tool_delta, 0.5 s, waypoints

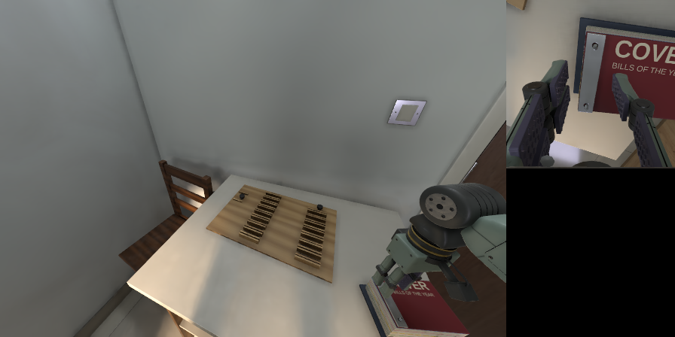R 331 433 208, 0 100 1, 100 0 5, 42. Base. Camera 552, 0 50 87, 100 0 0

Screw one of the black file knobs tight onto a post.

R575497494500500430500 B500500500
